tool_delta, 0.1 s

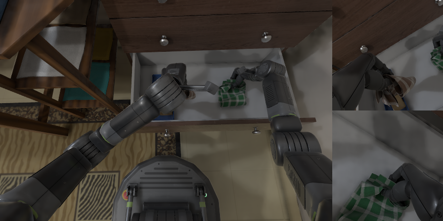R 330 714 347, -20 94 -28, -6 27 96, 0, tips 15 35 126, 22 49 125, 3 49 127, -12 47 121, -27 48 109. L 49 489 242, 20 98 5, -3 6 -100, 0, tips 16 -37 126, 23 -51 126, 4 -51 127, -13 -47 122, -28 -49 109. Base. Head 0 49. Camera 1049, -2 96 28, 100 2 0

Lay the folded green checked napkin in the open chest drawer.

R500505498499499500500t501520493i499490496m501493496r500500500l500500500 L500500500t500481493i498511496m500507497r500500500l500500500 E500500
